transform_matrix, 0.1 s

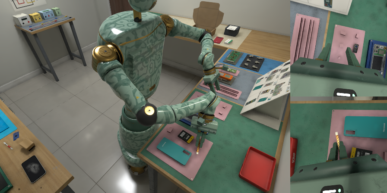R 541 -168 51, 15 -51 -85, -96 -29 0, 7. L 474 210 80, 50 -3 -87, -4 -100 1, 50. Base. Camera 629 -642 752, -48 57 -67, 79 61 -4
right matrix: 0.247 -0.957 0.153 0.541 -0.812 -0.291 -0.505 -0.168 0.528 0.001 -0.849 0.051; gripper: 0.007
left matrix: 0.864 -0.041 0.501 0.474 -0.033 -0.999 -0.025 0.210 0.502 0.005 -0.865 0.080; gripper: 0.050
base: 0.000 0.000 0.000

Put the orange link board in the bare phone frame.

right matrix: 0.378 -0.896 0.234 0.525 -0.761 -0.445 -0.473 -0.144 0.528 0.001 -0.849 0.054
